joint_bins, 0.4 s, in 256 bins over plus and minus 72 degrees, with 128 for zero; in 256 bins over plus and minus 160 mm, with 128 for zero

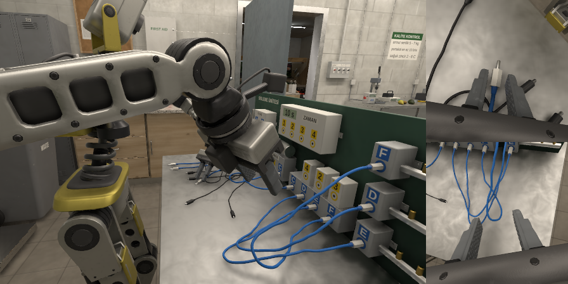R joints 105 114 -94 129 -83 65 -10, 341 -395 285, 54 25 -81, 42 -91 0, 45. L joints 71 45 -110 87 -57 65 -113, 327 162 25, -50 -44 -75, -67 74 1, 26. Torso joints 471. Base. Camera 197 -696 445, 20 94 -29, 98 -21 1

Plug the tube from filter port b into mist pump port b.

128 128 128 128 128 128 128 105 126 127 128 127 128 127 127 61 128 128 128 128
